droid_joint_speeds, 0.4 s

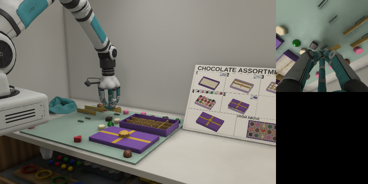R joints -16 46 88 0 45 11, 637 172 72, 1 0 -100, 100 10 1, 8, tips 0 -10 147, 10 -3 148, 7 11 147, -7 11 147, -10 -3 148. Torso joints 734. Base. Camera -185 -714 401, 74 64 -21, 65 -76 -1

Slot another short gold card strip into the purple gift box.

[0.34, -0.06, 0.10, 0.02, -0.04, 0.91, 1.00, 0.000, -0.002, -0.001, 0.003, 0.000, -0.001, 0.000, 0.000, 0.000, 0.000, 0.000, 0.000, -0.003, 0.000, -0.001, 0.000, 0.000, 0.000, 0.000]
